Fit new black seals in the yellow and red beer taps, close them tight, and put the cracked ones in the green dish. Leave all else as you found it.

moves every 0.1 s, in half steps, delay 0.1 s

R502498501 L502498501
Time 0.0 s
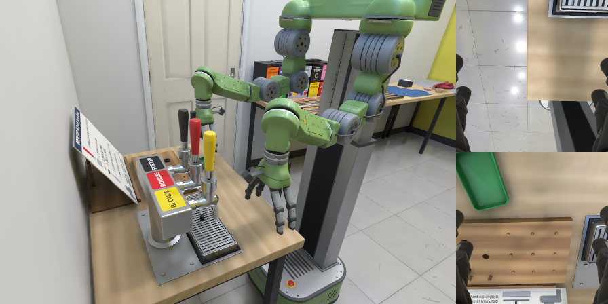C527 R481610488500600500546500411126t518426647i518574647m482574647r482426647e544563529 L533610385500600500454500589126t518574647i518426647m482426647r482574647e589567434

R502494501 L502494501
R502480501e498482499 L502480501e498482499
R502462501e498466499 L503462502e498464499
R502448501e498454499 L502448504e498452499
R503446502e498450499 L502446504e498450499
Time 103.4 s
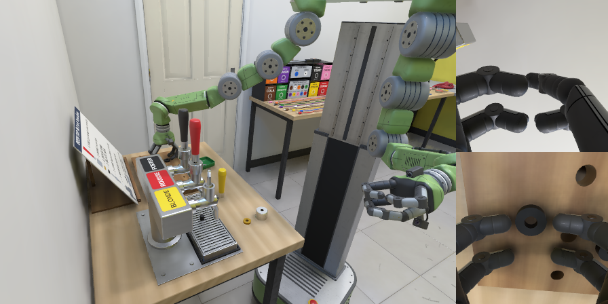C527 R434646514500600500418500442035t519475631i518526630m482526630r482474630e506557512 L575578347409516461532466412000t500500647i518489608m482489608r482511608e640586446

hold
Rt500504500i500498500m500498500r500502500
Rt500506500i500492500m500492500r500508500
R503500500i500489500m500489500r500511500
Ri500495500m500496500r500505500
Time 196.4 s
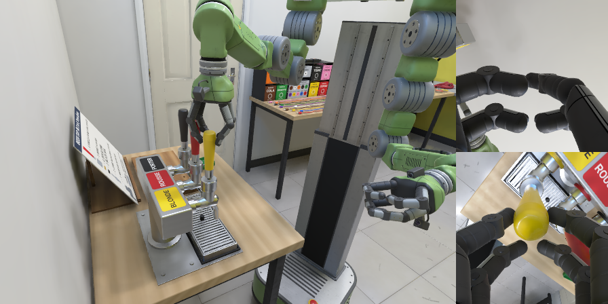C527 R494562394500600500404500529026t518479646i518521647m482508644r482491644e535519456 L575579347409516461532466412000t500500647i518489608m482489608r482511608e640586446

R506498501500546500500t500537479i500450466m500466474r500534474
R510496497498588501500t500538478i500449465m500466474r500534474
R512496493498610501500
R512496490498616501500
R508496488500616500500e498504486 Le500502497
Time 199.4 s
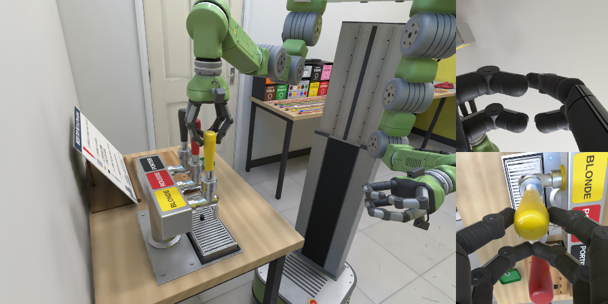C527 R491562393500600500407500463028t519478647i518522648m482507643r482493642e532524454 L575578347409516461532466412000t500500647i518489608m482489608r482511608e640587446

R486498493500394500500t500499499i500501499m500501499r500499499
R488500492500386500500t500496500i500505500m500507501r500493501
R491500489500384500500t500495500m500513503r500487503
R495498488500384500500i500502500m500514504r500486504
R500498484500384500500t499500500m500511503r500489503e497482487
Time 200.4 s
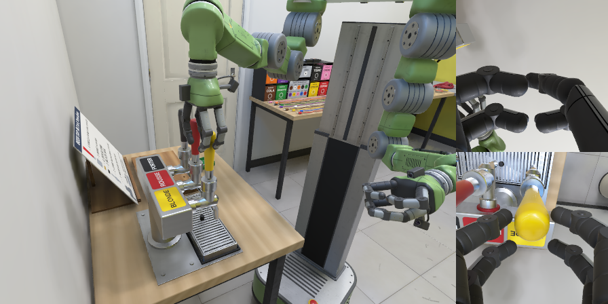C527 R489563386500600500566500425036t518474646i518526647m482524646r482475646e530516450 L575579347409516461532466412000t500500647i518489608m482489608r482511608e640587446

R517498496500384500500e506500495
R517498499500384500500e507504499
R518498503500384500500e508506501
R518498506499384498500e508506504
R518500509500384500500e507506505
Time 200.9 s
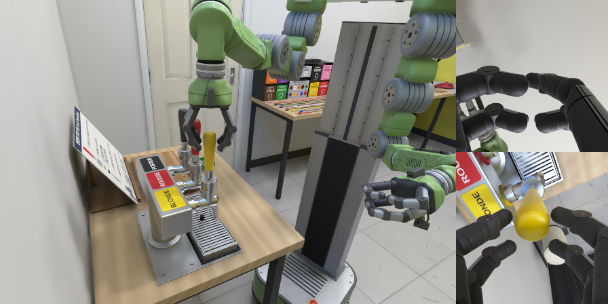C527 R493562385500600500598500518036t518474646i518526647m482525646r482475646e532517449 L575578347409516461532466412000t500500647i518489608m482489608r482511608e640586446

R516500513500384500500e507508505
R514498517500384500500e506508508
R511498517500386500500e505506509
R508498519500386500500e505500512 Le500500497
R505498522500384500500e502502512
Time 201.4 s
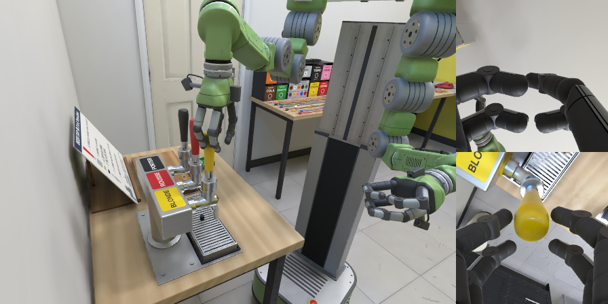C527 R496562387500600500536500593036t518474646i518526647m482525646r482475646e535519452 L575578347409516461532466412000t500500647i518489608m482489608r482511608e640586446

R499500521500384500500e499504511
R495498519500384500500e498504510
R493498519500384500500e495502507
R491498518502384499500t501502500i500497500m500498500r500502500e494500505
R489498515500384500500t501507500i500491500m500492500r500508500e494494505 Le500500497
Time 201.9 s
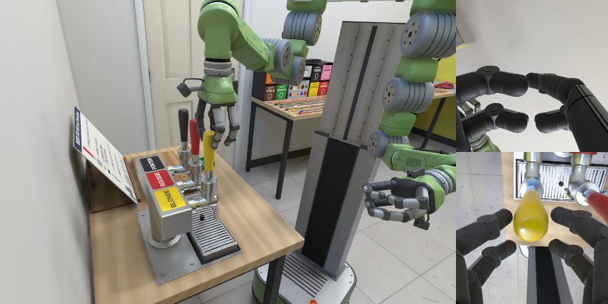C527 R496562392500600500438500579036t518474646i518526647m482525646r482475646e536520455 L575578347409516461532466412000t500500647i518489608m482489608r482511608e640586446

R487498513500392500500t500508500e493492504
R492500509500430500500t500509498i500486496m500486496r500513496e493494501
R497500505500472500500t500522490i500468484m500470485r500529485e496496498
Rt500534480i500453468m500459471r500541471
R501498504500500500500t500535479i500452466m500467475r500533475
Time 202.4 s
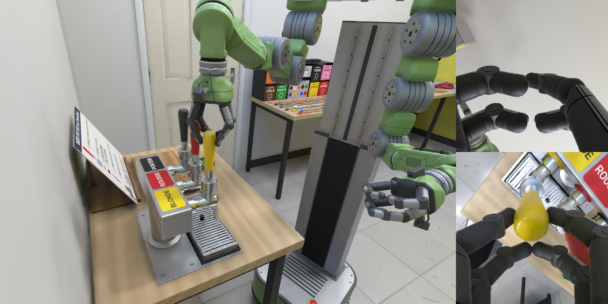C527 R494563393500600500404500528024t519480646i518520646m482505640r482494640e535519456 L575579347409516461532466412000t500500647i518489608m482489608r482511608e640586446

Rt499537479i500450465m500468477r500533477
R501496504500506500500
R505496503500542500500
R510496499498580501500m500467476
R513496497498600501500
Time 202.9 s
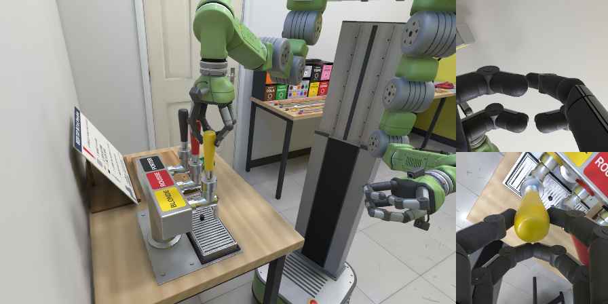C527 R494563393500600500411500545023t518480646i518520646m482505640r482496640e535519456 L575579347409516461532466412000t500500647i518489608m482489608r482511608e640586446

R512496495500606500500
R509496492500606500500e497508484
R508496491500606500500e498500486
R505496491498604501500e497496487
R502496490498604501500e496494485
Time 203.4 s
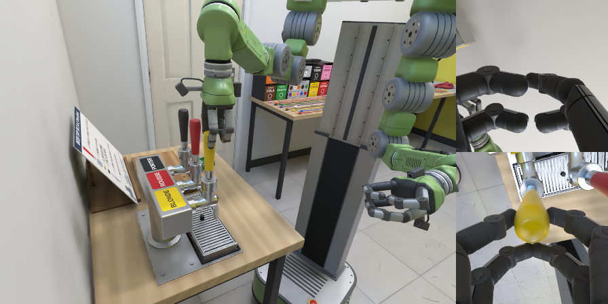C527 R496563390500600500482500598023t518481646i518520646m482505641r482496640e535523453 L575579347409516461532466412000t500500647i518489608m482489608r482511608e640586446

R499496490500604500500e496492485
R497496490500602500500e494490487
R496496493498588501500e494494490
R496496495498572501500e495494491
R496496495500564500500
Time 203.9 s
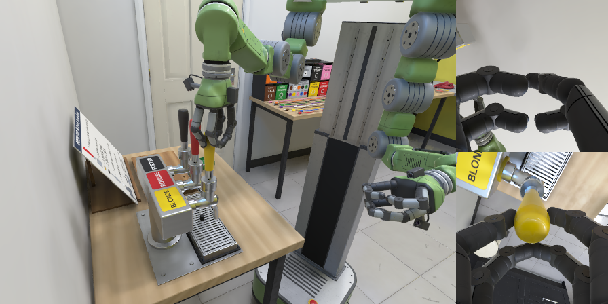C527 R495563386500600500562500578023t518481646i518520646m482505641r482496640e534522451 L575579347409516461532466412000t500500647i518489608m482489608r482511608e640586446

R495496497500562500500
R493496498500562500500e494500492
R494496499498560501500
R494496499498560501500
R493496501500560500500e491498492
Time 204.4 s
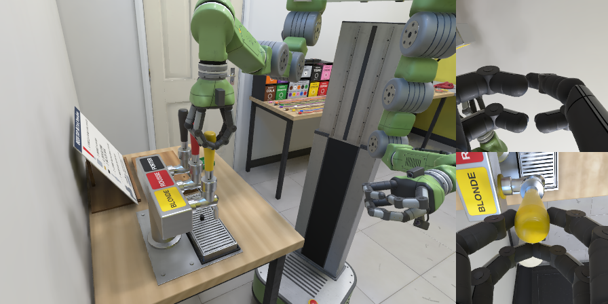C527 R494563385500600500594500535023t517481645i518520646m482505641r482496640e533522449 L575578347409516461532466412000t500500647i518489608m482489608r482511608e640586446

R493496501500562500500e491492492
R493496501500562500500t502536479i499449465
R491496502500562500500i499449465
R491496502500560500500i499449465e493494498 Le500502497
R505498503500482500500i499450465e503496503
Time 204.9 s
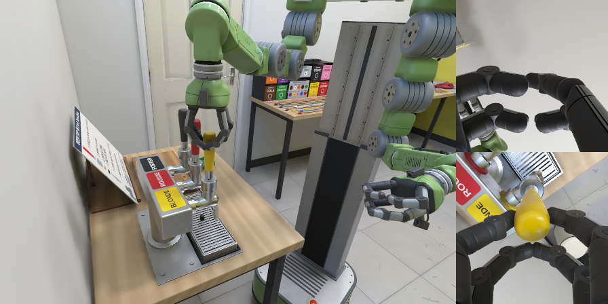C527 R491563384500600500598500478023t517481645i518520646m482505641r482496640e531522448 L575579347409516461532466412000t500500647i518489608m482489608r482511608e640586446

Ri498449465
R508498509500476500500t501536479i498449465
Ri498450465
Ri498450465
R501498510500510500500t499536479i498450465
R496496514500532500500i498450465e494498499
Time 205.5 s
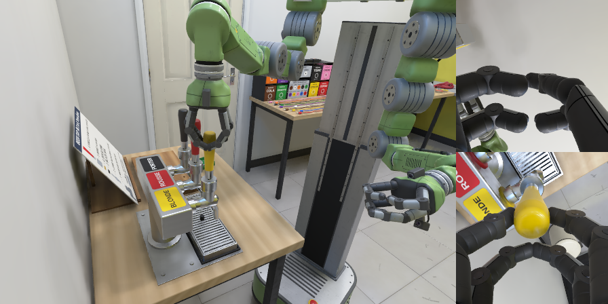C527 R492563384500600500600500496023t519481645i518520646m482505641r482496640e531522448 L575579346409516461532466412000t500500647i518489608m482489608r482511608e640586446

R494496515500540500500i499450465e494496499
R499496514500526500500i499450465
R500496513i498449465
Ri498450465
Ri498450465
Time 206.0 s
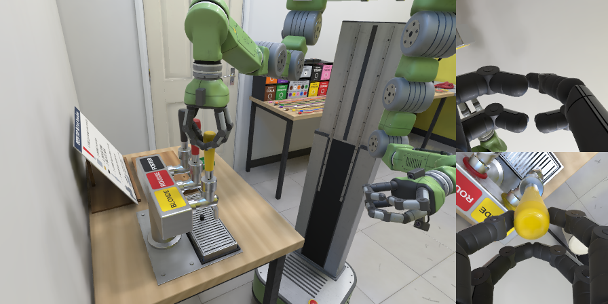C527 R491563384500600499597500476023t516481645i518520646m482505641r482496640e531522448 L575579346409516461532466412000t500500647i518489608m482489608r482511608e640586446

R502496509500500500500i498449465
Ri498450465
R502496509i498450465
Rt503536479i498450465
Rt502525488i498463481m500477486r500523486
R502496512500504500500t500506498i499490497m500494497r500506497
R502496514t499499500i500501500m500501500r500499500
